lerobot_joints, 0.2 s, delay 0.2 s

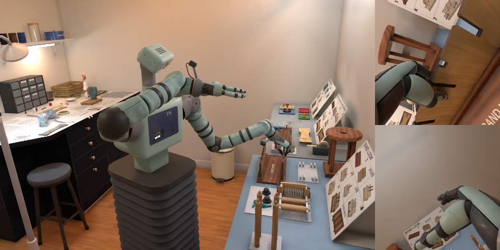R joints 101 61 -55 129 -151 77 -43, 421 15 582, 31 92 -22, 94 -34 -7, 81, tips 13 -10 103, 18 89 104, 3 90 105. L joints 8 25 39 95 38 -84 -1, 392 610 93, -5 34 -94, -97 -25 -4, 2, tips 13 -29 104, 20 -45 106, 5 -44 104. Torso joints 337. Base. Camera 948 -880 818, -61 73 -33, 78 62 -6
{"right_j1.pos": 100.8, "right_j2.pos": 61.4, "right_j3.pos": -54.7, "right_j4.pos": 129.4, "right_j5.pos": -151.3, "right_j6.pos": 77.2, "right_j7.pos": -42.5, "right_grip.pos": 100, "right_thumb_x.pos": 12.6, "right_thumb_y.pos": -10.3, "right_thumb_z.pos": 103.3, "right_index_x.pos": 17.8, "right_index_y.pos": 89.0, "right_index_z.pos": 104.3, "right_middle_x.pos": 3.4, "right_middle_y.pos": 89.6, "right_middle_z.pos": 105.3, "left_j1.pos": 8.2, "left_j2.pos": 24.7, "left_j3.pos": 38.7, "left_j4.pos": 94.7, "left_j5.pos": 37.7, "left_j6.pos": -84.1, "left_j7.pos": -0.6, "left_grip.pos": 3, "left_thumb_x.pos": 13.0, "left_thumb_y.pos": -29.5, "left_thumb_z.pos": 103.6, "left_index_x.pos": 20.1, "left_index_y.pos": -44.5, "left_index_z.pos": 105.5, "left_middle_x.pos": 5.5, "left_middle_y.pos": -43.7, "left_middle_z.pos": 104.4, "t1.pos": 337.4, "forward.pos": 0.0, "left.pos": 0.0, "turn_left.pos": 0.0}

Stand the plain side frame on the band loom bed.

{"right_j1.pos": 100.8, "right_j2.pos": 61.4, "right_j3.pos": -54.7, "right_j4.pos": 129.4, "right_j5.pos": -151.3, "right_j6.pos": 77.2, "right_j7.pos": -42.5, "right_grip.pos": 100, "right_thumb_x.pos": 12.6, "right_thumb_y.pos": -10.3, "right_thumb_z.pos": 103.3, "right_index_x.pos": 17.8, "right_index_y.pos": 89.0, "right_index_z.pos": 104.3, "right_middle_x.pos": 3.4, "right_middle_y.pos": 89.6, "right_middle_z.pos": 105.3, "left_j1.pos": 7.9, "left_j2.pos": 24.5, "left_j3.pos": 38.4, "left_j4.pos": 93.7, "left_j5.pos": 37.2, "left_j6.pos": -82.4, "left_j7.pos": -1.2, "left_grip.pos": 0, "left_thumb_x.pos": 17.6, "left_thumb_y.pos": -72.4, "left_thumb_z.pos": 73.7, "left_index_x.pos": 13.2, "left_index_y.pos": -19.6, "left_index_z.pos": 89.6, "left_middle_x.pos": 2.8, "left_middle_y.pos": -24.3, "left_middle_z.pos": 91.2, "t1.pos": 337.5, "forward.pos": 0.0, "left.pos": 0.0, "turn_left.pos": 0.0}
